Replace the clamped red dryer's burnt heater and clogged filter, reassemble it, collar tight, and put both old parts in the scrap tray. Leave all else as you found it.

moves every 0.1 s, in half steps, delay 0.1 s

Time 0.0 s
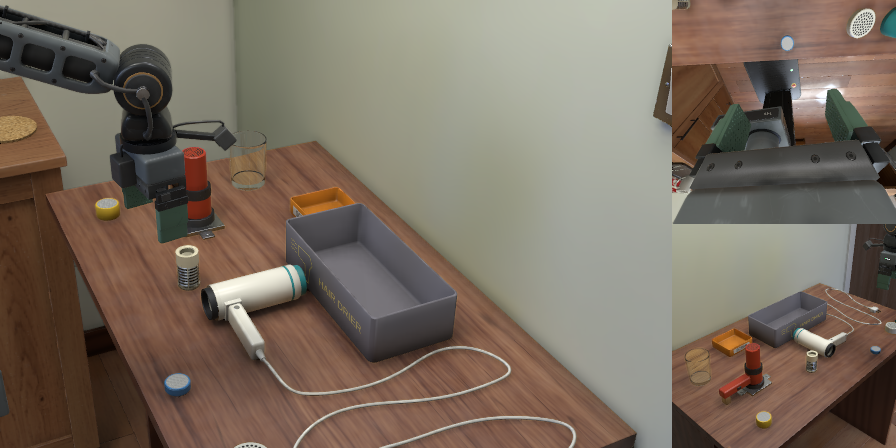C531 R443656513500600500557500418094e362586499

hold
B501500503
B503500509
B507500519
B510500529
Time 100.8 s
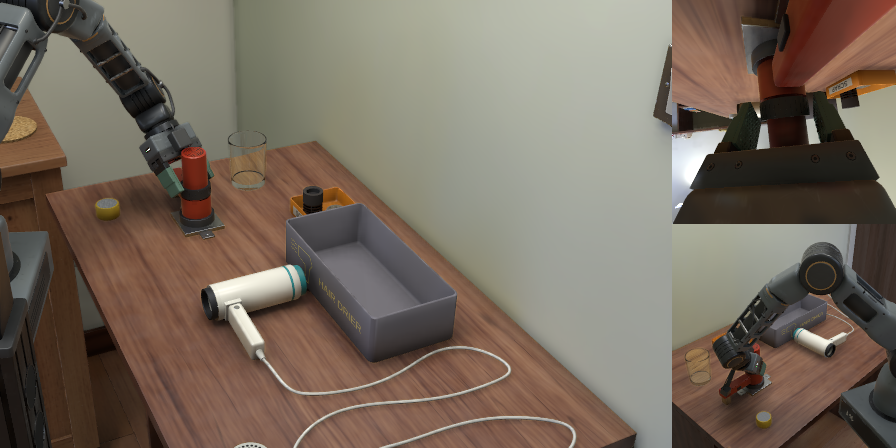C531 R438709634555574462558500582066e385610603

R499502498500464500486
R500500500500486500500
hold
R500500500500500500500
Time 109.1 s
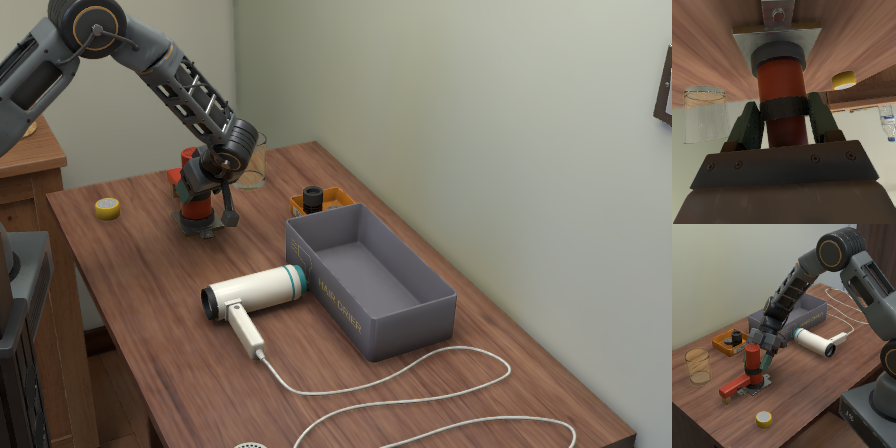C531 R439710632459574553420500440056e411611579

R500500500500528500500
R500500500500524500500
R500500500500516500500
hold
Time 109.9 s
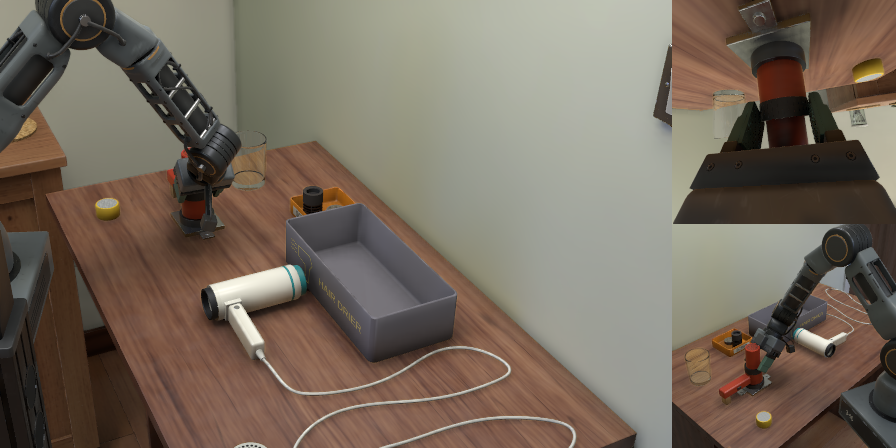C531 R439710632475574562407500463057e407607577

hold
R500500500500510500500
R500500500500508500500
hold
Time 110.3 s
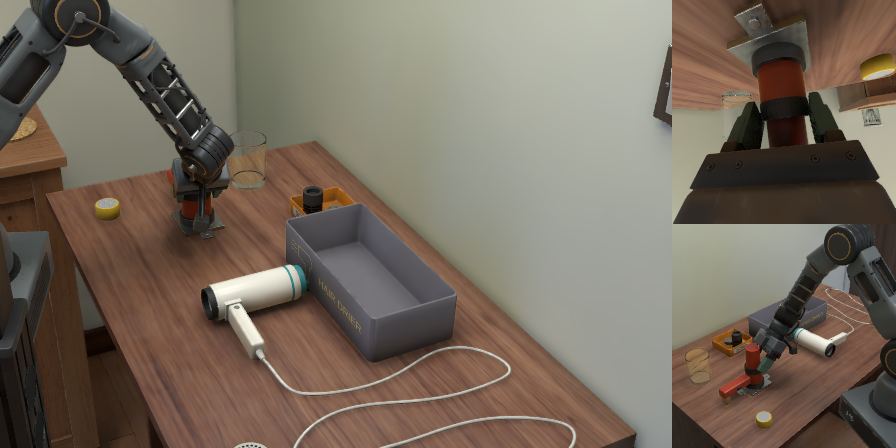C531 R439710631479575563405500469057e405605576

hold
R499500503500512500500
R499500503500520500500
hold
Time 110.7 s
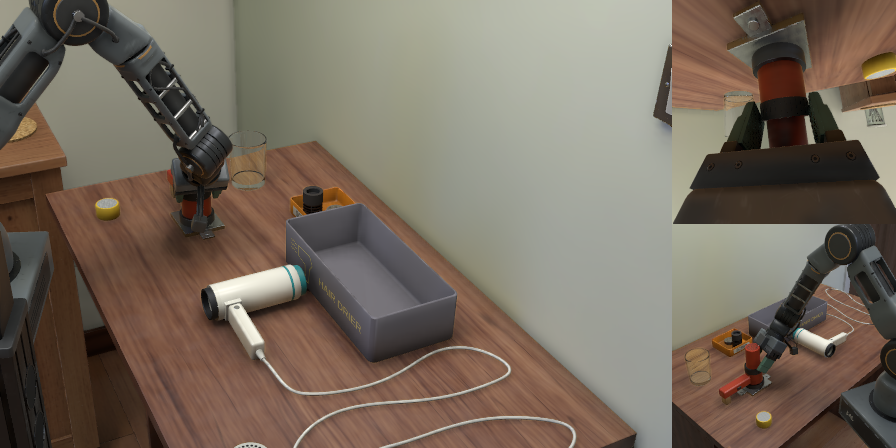C531 R439710631482575564404500472057e405605576

hold
R499500504501506502500
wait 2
R498500505501514502500
R498500505500520500500
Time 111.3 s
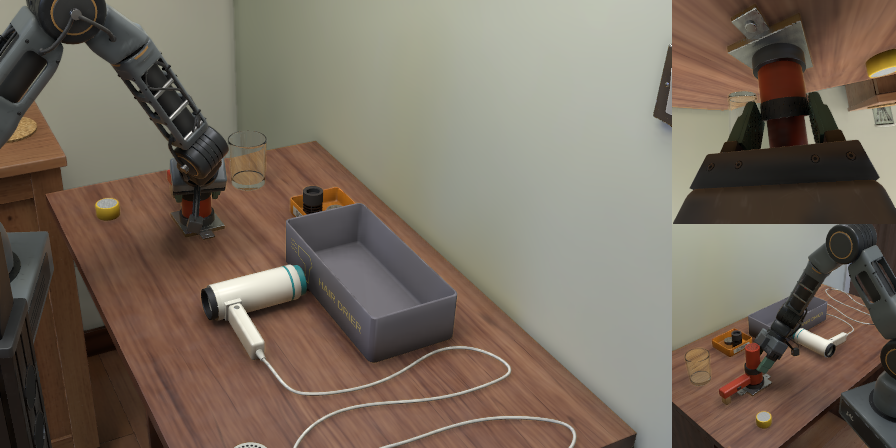C531 R439710631484575565403500477056e404604576

hold
R499500509502508499500
hold
hold
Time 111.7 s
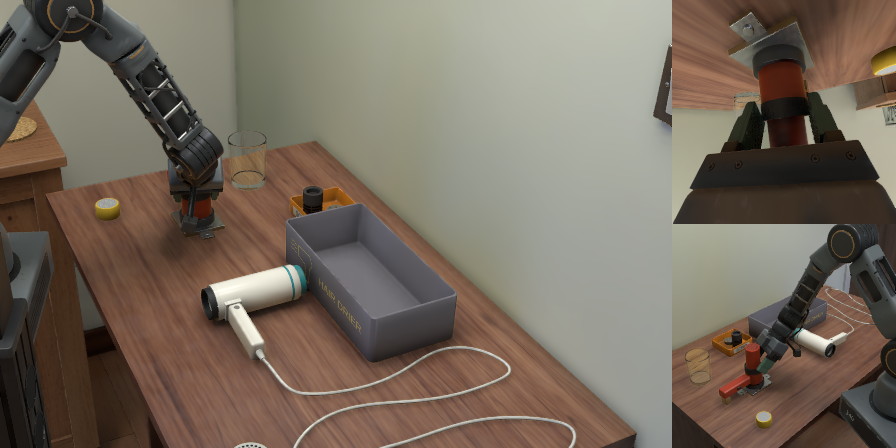C531 R439710631488575565402500482056e403603576

R499500509502514499500
R498500507500518500500
hold
hold
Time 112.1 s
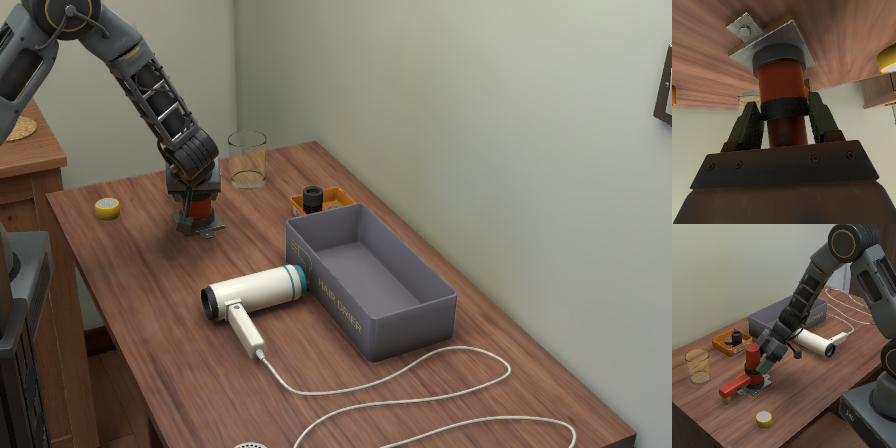C531 R439710631493575566401500489056e402602576

hold
R498500505501512502500
R498500505501520502500
hold
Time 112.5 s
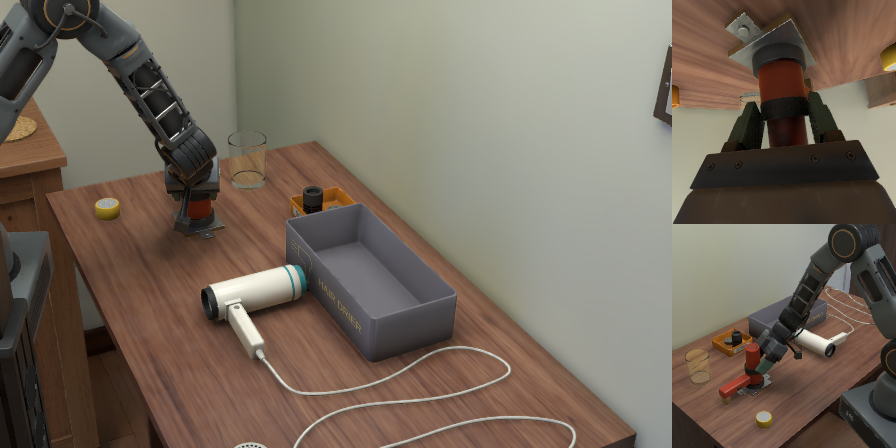C531 R439710631494575566400500491056e402602576

R499500503500510500500
R499500503500510500500
hold
hold
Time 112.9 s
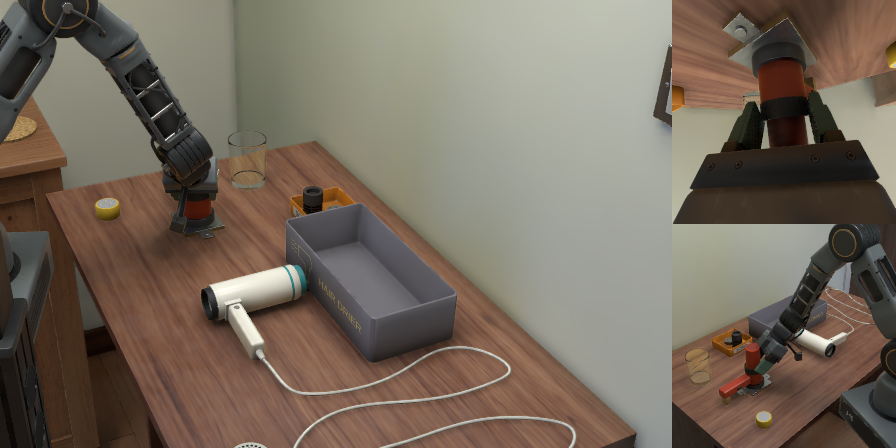C531 R439710631497574567400500495056e401602576

R499500503500508500526
hold
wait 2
R499500503500508500500
hold
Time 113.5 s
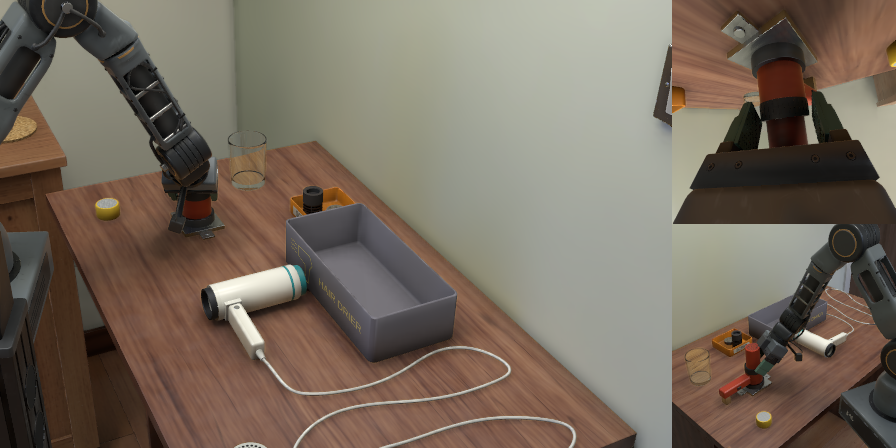C531 R438710631498574567400500496068e401602576

hold
hold
R500496500
R501484497496500499500
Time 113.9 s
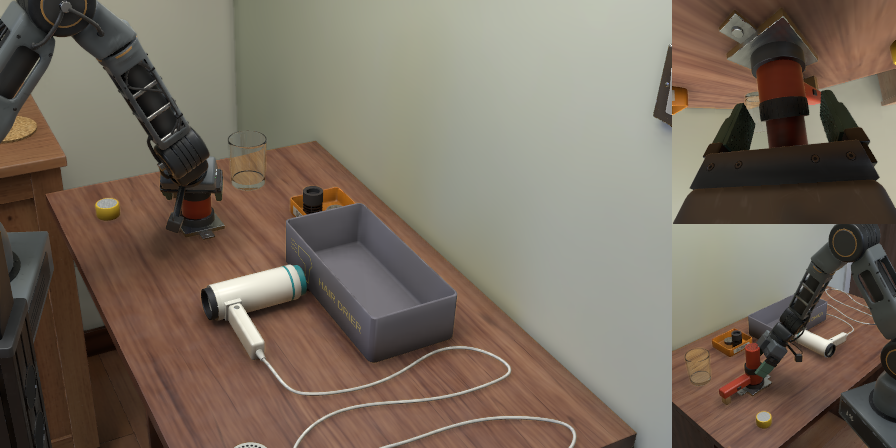C531 R438710632499574567400500499082e401601576

R502468495491500499500
R500440489485500499500
R500414483481500500500
R501402478477500500500
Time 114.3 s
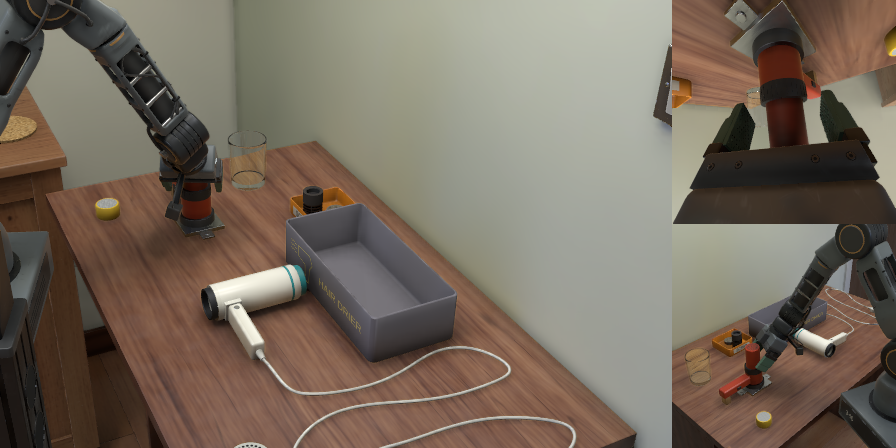C531 R439703630499579562400500499082e395597573

R502402476475500501500
R502404471472500499500
R502410471475500501500
R501430478481500500500
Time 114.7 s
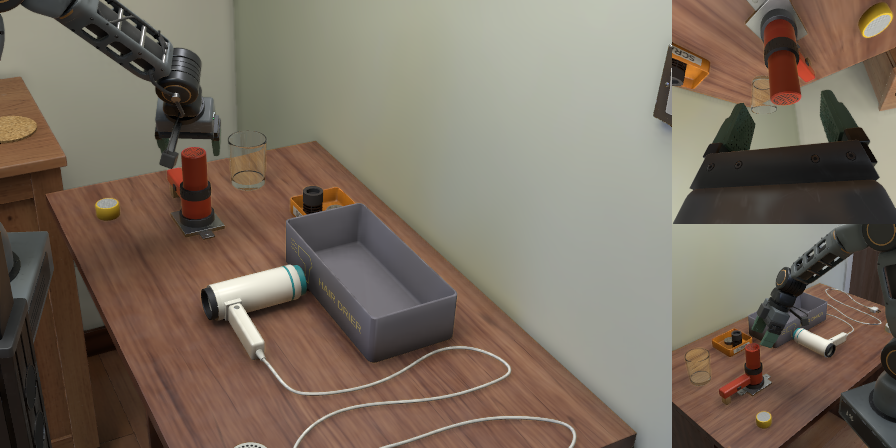C531 R439682625500588547400500499082e380589565

R500456487487500500500
R501480496
hold
R500500500
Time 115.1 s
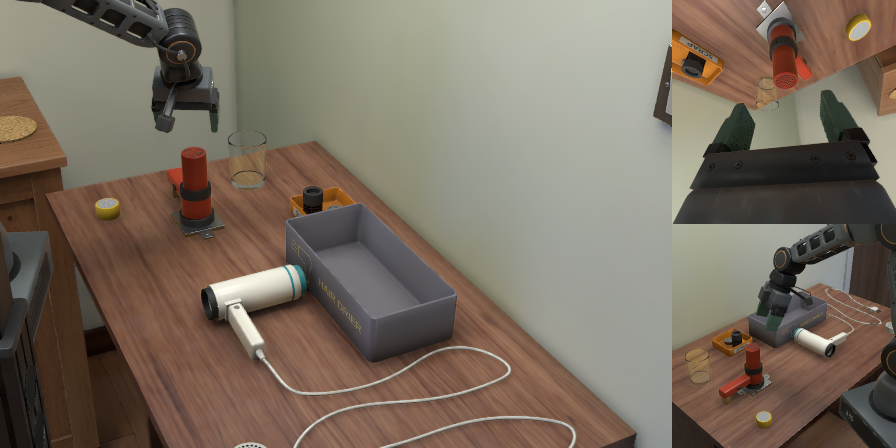C531 R439671621500593538400500499082e375588562

hold
hold
hold
hold
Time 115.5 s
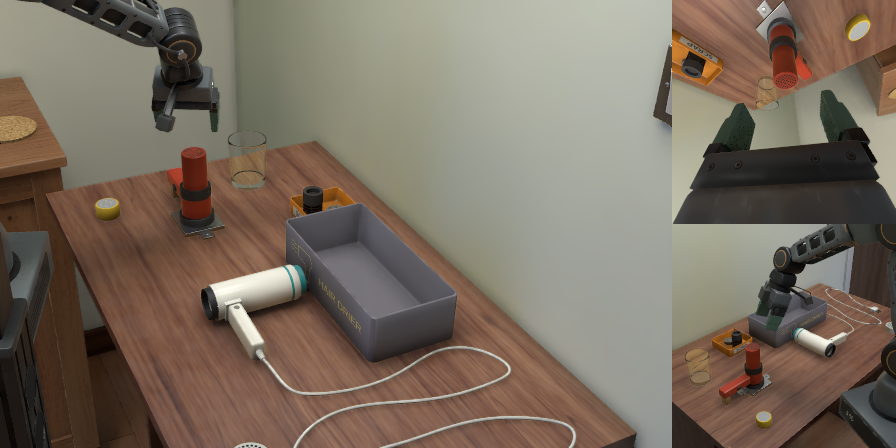C531 R439671621500593538400500499082e375588562

hold
hold
hold
hold
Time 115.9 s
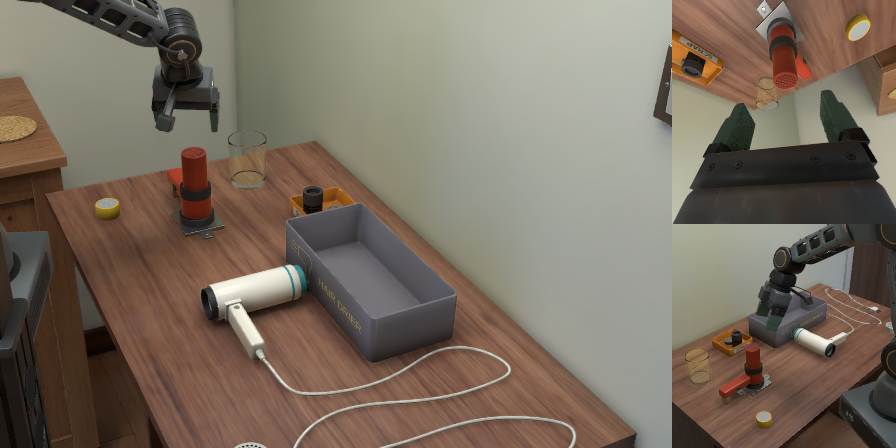C531 R439671621500593538400500499082e375588562

done
